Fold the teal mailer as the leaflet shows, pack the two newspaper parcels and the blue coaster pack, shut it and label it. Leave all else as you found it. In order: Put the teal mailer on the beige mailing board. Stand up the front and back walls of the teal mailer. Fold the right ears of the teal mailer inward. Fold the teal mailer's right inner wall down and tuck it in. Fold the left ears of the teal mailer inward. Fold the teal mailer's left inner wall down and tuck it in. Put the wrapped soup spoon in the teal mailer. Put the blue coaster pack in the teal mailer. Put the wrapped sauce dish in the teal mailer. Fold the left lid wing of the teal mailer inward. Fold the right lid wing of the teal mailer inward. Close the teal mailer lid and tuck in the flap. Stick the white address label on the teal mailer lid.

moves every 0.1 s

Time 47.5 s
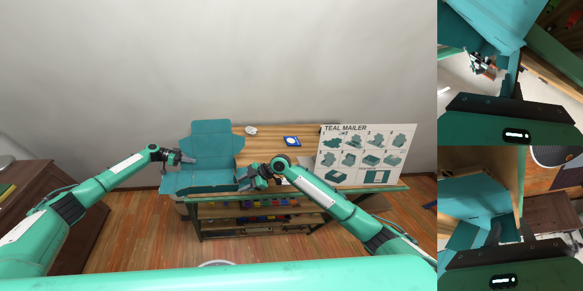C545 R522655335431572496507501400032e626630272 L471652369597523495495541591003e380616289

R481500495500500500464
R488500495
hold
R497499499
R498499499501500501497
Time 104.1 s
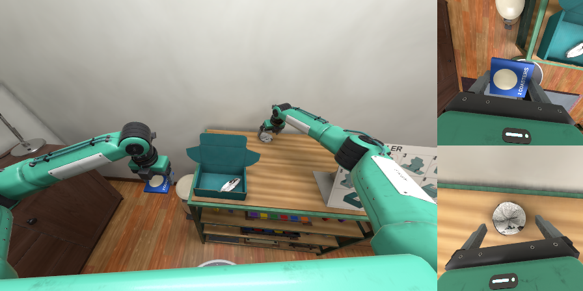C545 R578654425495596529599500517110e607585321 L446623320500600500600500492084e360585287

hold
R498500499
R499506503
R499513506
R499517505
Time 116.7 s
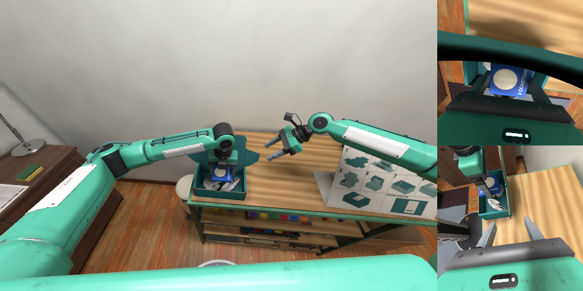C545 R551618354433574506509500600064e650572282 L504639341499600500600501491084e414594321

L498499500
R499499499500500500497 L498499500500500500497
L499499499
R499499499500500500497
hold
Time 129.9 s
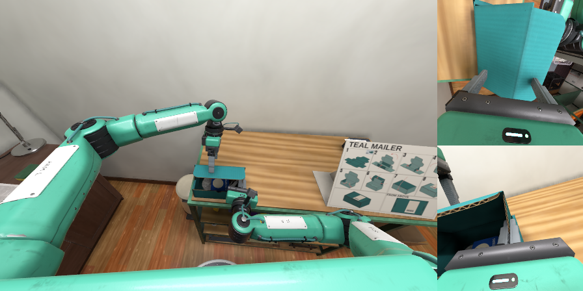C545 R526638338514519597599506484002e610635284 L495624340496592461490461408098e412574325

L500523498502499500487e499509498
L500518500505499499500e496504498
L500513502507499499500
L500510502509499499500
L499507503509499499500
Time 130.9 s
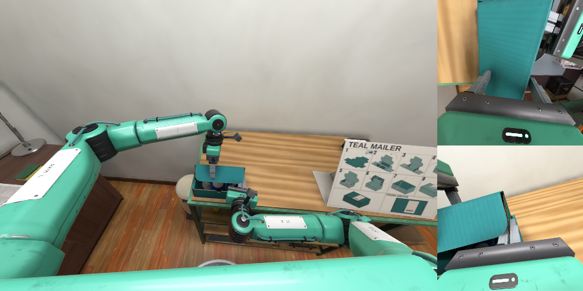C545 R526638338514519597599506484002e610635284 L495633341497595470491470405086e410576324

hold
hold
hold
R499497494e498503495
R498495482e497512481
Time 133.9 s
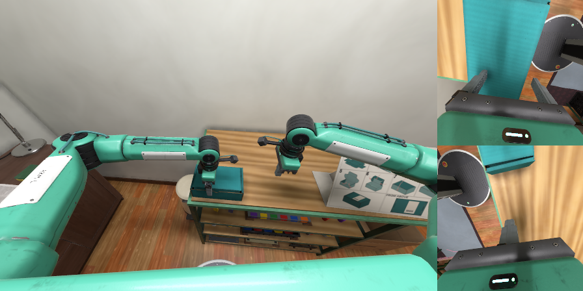C545 R558622329500600500510500599000e643576294 L492646333499600501493501400101e400580320

L499508497
hold
hold
L499503498
L499504498
L499505498
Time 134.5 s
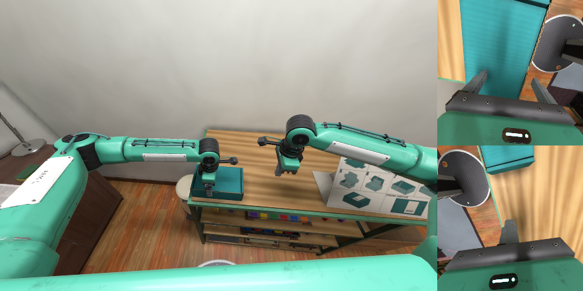C545 R558622329500600500510500599000e643576294 L492648333500600502493502400100e400581320

L499506497
hold
hold
L499484501496498499460
L498464506495495496460
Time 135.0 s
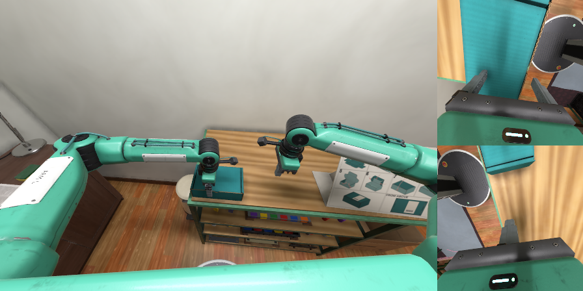C545 R558622329500600500510500599000e643576294 L492646333500600501494501400094e400581320

L497461515493485487460
L495472520490475479460e466504483
L492482524488469475476
L490485527488468473500
L489489530488468473500
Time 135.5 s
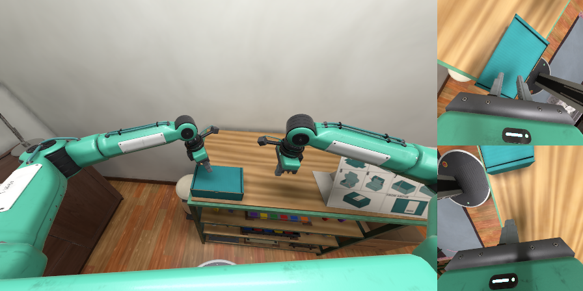C545 R558622329500600500510500599000e643576294 L490631344537593493534479408030e384583310

L488490533488468473500
L486491538488468473500
L484493541489468474500
L483495544489468474500e486522476
L481496547489467473500
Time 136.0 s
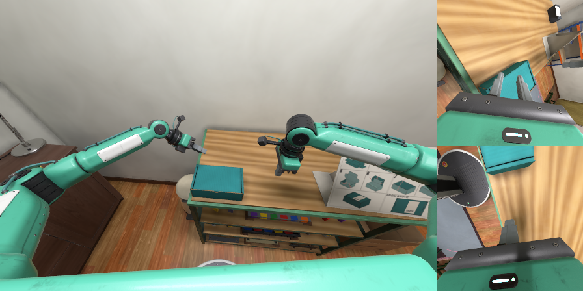C545 R558622329500600500510500599000e643576294 L482628365576564510558439446030e372596296

L479497551489467473500
L478499554489468474500
L477500556489469474500e509524494
L476501558489469475500
L476501558490471476500
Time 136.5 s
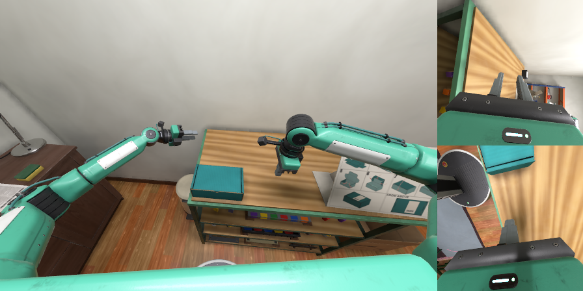C545 R558622329500600500510500599000e643575294 L469628394582531548539408494030e374608290

L478502553491474478500
L486502533494483487500
L496499511
R500499498 L502498500501499500500
hold
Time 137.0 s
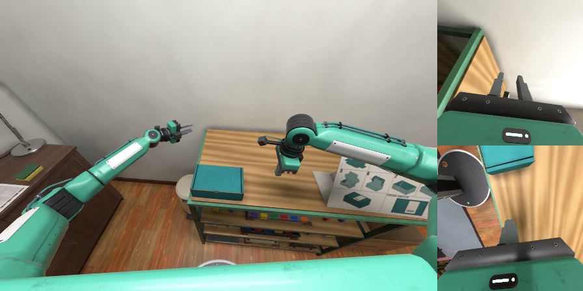C545 R558622329500600500510500599000e643575294 L463629409572521566519402510030e379612291

hold
hold
hold
L501498499
L502498498
hold
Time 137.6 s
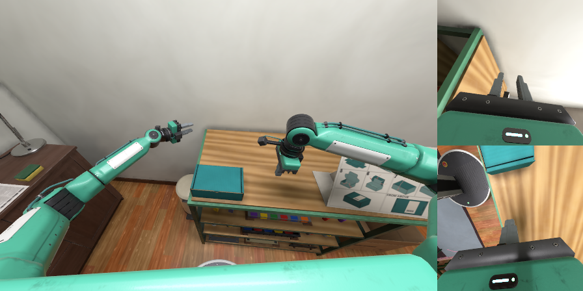C545 R558622329500600500510500599000e643575294 L464629409572520566519402509030e379613291

hold
L500499499
hold
B500498498
B502490490
B504479480
B505468469
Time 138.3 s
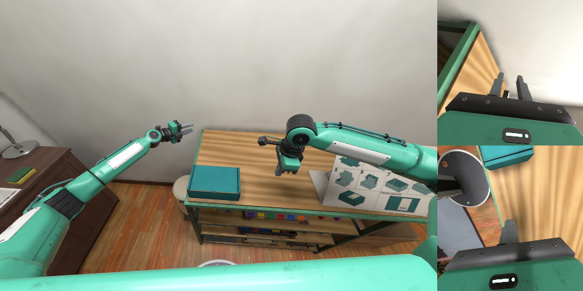C545 R558621329501600501510499599000e645576294 L464629410573520566519402509030e382613292

B505458459
B506449449
B508442443
B508437438
B508434435
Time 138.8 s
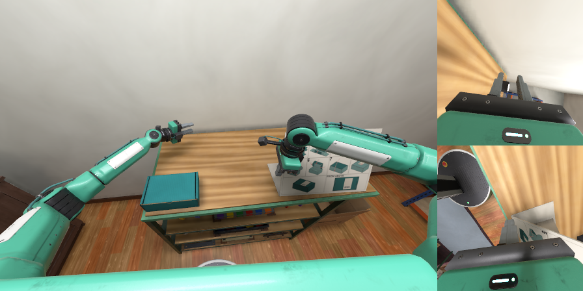C545 R558622329500600500510500599000e644575293 L464629409573520566519402509030e380612291

B508432433
B508432433
B507435435
B507439439
B507446446
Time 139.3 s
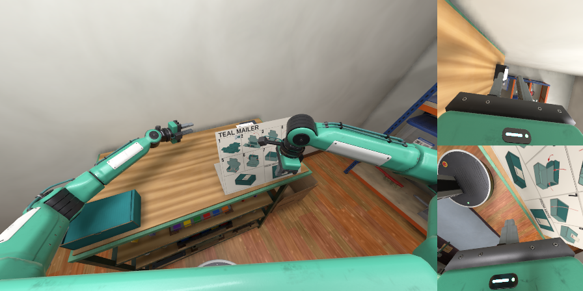C545 R557622328500600500510500599000e642575293 L463629409572521566519402509030e378612291

B506453453
B505462462
B504472472
B503483484
hold
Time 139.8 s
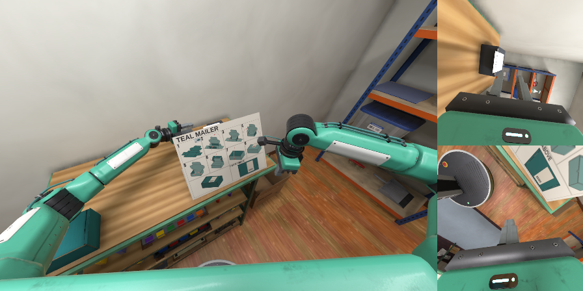C545 R557622328499600500510500599000e641575294 L463629409572521566520402509030e377613291

L496499499500500499500
hold
hold
hold
hold
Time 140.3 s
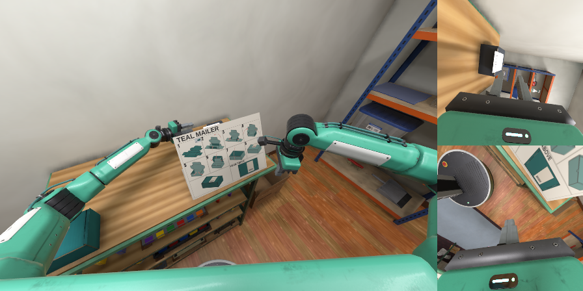C545 R558622329500600500510500599000e643575294 L464629410573520566519402509030e380613291

hold
hold
L509513506
L520526514
L527534518
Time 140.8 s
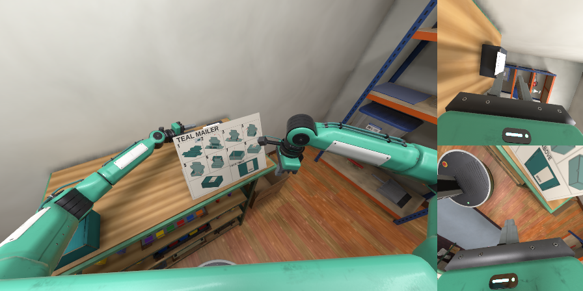C545 R558622329500600500510500599000e643575294 L468634413573520566519402509030e386617294

L525530518
L520521515
L516510512
L514505512
L513504511
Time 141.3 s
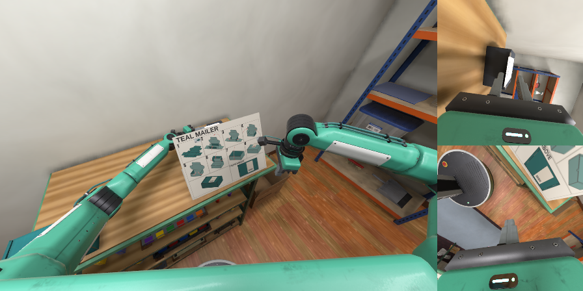C545 R558622329500600500510500599000e643575294 L478644421573520566519402509030e403623299

L508502507
hold
hold
L499499498500500500470
hold
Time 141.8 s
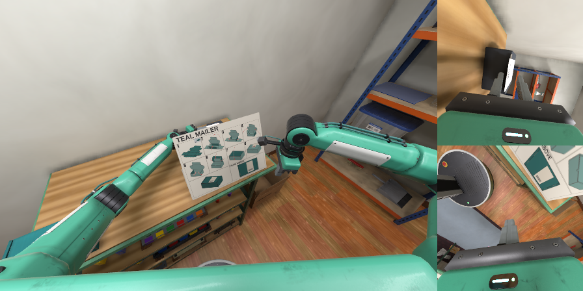C545 R558622329500600500510500599000e643575294 L480645423573520566519402509024e407623301

hold
hold
hold
hold
hold
hold
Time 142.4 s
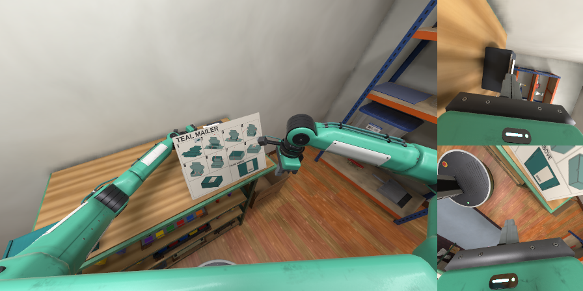C545 R558622329500600500510500599000e643575294 L481645423573520566518402510000e407623301

L499499499
L498499499
hold
hold
L496490498
L493480496e485489502
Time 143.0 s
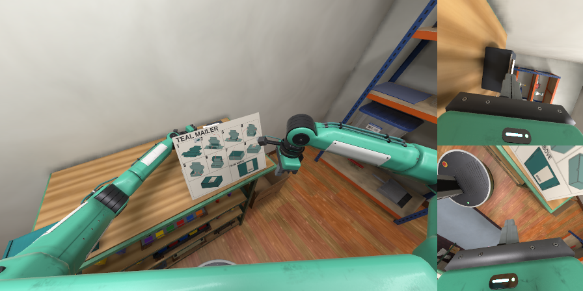C545 R558622329500600500510500599000e643575293 L480645423573520566519402510000e406623301

L488472493e477485501
L485471491e475485499
L480471489e472485497
L475471487e469484493
L467475482e467488486
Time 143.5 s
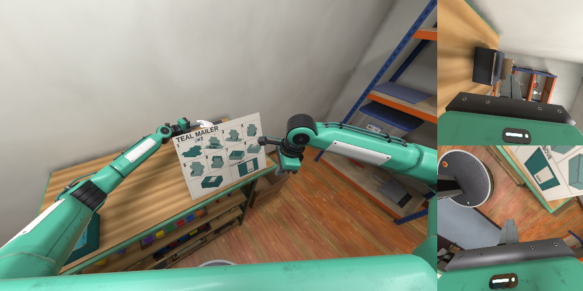C545 R558622329500600500510500599000e643575293 L471630419572520566519402510000e390614299

L464481480e469492482
L475489486e482497487
L491495494e496501496
Le503503501
hold
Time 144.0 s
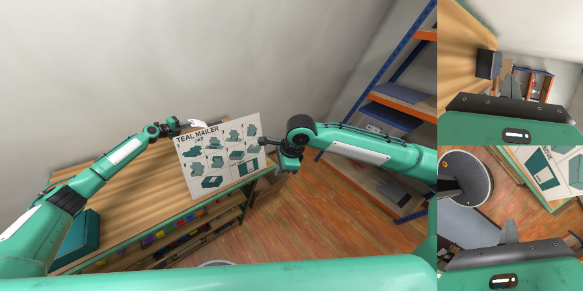C545 R558622329500600500510500599000e643575294 L461625414573520566519402510000e381612293

hold
hold
B499502503
B495506512
B490513525
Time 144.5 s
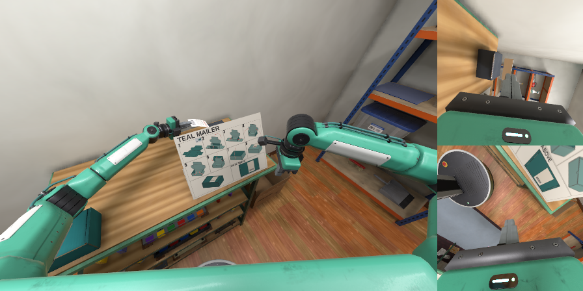C545 R557622328500600500510500599000e642575293 L461626413573521566519402510000e380612293

B485521539
L495498497 B480527550
B475532560
B472536568
B469538574
